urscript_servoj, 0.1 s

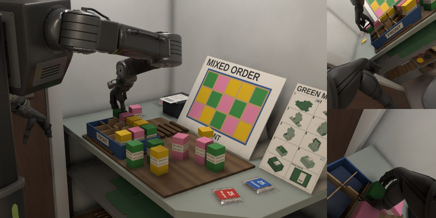R joints 74 20 -104 82 69 -36 5, 532 18 94, 5 -10 -99, 43 90 -7, 38, tips 12 11 105, 20 62 105, 5 62 105, -8 35 49, -18 34 45. L joints -45 9 -9 140 0 -62 1, 240 156 53, -8 0 -100, -98 21 8, 81, tips 13 10 103, 18 -89 104, 3 -90 105, -11 -90 102, -24 -88 86. Torso joints 798. Base. Camera -823 -977 678, 81 48 -33, 51 -86 0
servoj([1.2955, 0.3537, -1.8232, 1.4228, 1.2104, -0.6224, 0.0811]) # right
rq_move(135) # right
set_thumb([0.012, 0.011, 0.105]) # right
set_index([0.020, 0.062, 0.105]) # right
set_middle([0.005, 0.062, 0.105]) # right
set_ring([-0.008, 0.035, 0.049]) # right
set_little([-0.018, 0.034, 0.045]) # right
servoj([-0.7871, 0.1511, -0.1599, 2.4489, -0.0015, -1.0815, 0.0130]) # left
rq_move(0) # left
set_thumb([0.013, 0.010, 0.103]) # left
set_index([0.018, -0.089, 0.104]) # left
set_middle([0.003, -0.090, 0.105]) # left
set_ring([-0.011, -0.090, 0.102]) # left
set_little([-0.024, -0.088, 0.086]) # left
set_torso([0.798])
set_base([0.000, 0.000, 0.0000])

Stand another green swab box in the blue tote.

servoj([1.2943, 0.3499, -1.8232, 1.4182, 1.2111, -0.6219, 0.0799]) # right
rq_move(129) # right
set_thumb([0.013, 0.010, 0.105]) # right
set_index([0.020, 0.064, 0.105]) # right
set_middle([0.005, 0.064, 0.105]) # right
set_ring([-0.008, 0.035, 0.050]) # right
servoj([-0.7875, 0.1515, -0.1596, 2.4490, -0.0005, -1.0803, 0.0131]) # left
set_base([0.000, 0.000, -0.0001])
